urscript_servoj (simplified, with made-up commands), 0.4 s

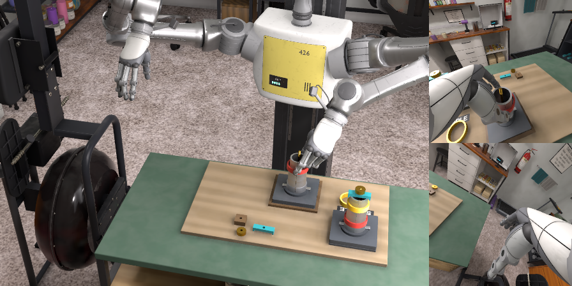R joints 75 75 -28 96 -102 99 -146, 594 -320 1121, 0 0 -100, 100 0 0, 104, tips 9 -10 133, 25 112 135, 7 113 135, -11 113 131. L joints 118 81 -120 135 53 -39 118, 596 172 983, 7 -46 -89, -98 -17 2, 35, tips 13 -15 134, 17 -83 135, 7 -49 68, -11 -46 60. Torso joints 569. Base. Camera 1946 521 2029, -75 -33 -58, -40 92 -1
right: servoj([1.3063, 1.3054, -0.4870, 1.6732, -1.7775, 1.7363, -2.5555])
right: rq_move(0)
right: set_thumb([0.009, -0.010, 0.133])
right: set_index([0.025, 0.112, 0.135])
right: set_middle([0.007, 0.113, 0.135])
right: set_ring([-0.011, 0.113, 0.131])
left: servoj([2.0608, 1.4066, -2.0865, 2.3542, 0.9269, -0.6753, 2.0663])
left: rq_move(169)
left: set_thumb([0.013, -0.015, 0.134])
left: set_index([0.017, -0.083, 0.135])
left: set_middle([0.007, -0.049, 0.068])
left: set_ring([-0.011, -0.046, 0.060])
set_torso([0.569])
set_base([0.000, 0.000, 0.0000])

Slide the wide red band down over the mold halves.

right: servoj([1.3069, 1.3036, -0.4883, 1.6713, -1.7789, 1.7359, -2.5563])
left: servoj([2.0397, 1.4041, -2.0838, 2.3540, 0.9008, -0.6744, 2.0805])
left: rq_move(207)
left: set_thumb([0.015, -0.045, 0.128])
left: set_index([0.019, -0.055, 0.128])
left: set_middle([0.007, -0.048, 0.068])
left: set_ring([-0.011, -0.045, 0.061])
set_base([0.000, 0.000, 0.0001])
